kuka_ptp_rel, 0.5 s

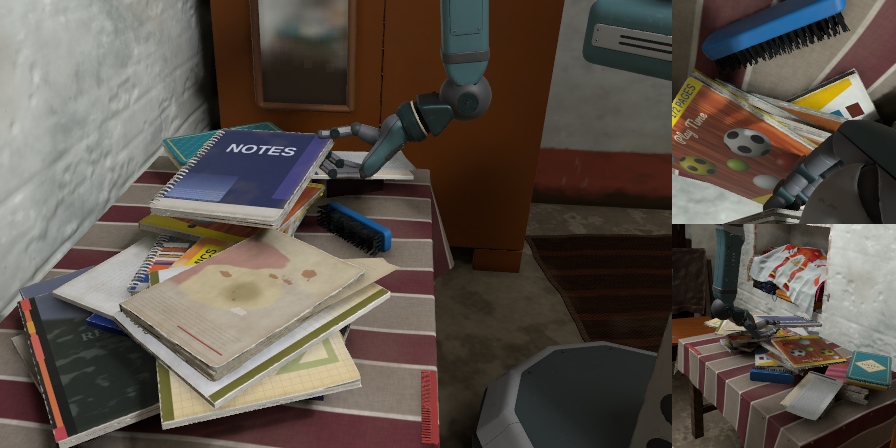R joints -47 67 120 -67 -154, 448 375 747, 85 52 7, -14 36 -92, 10, tips 9 34 124, 20 53 124, 5 64 127. Torso joints 618. Camera -323 965 1122, 69 -55 -47, -62 -78 0

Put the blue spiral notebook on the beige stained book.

PTP_REL {A1 -10.54, A2 -0.36, A3 1.56, A4 -1.98, A5 0.27}
GRIP(0.0)
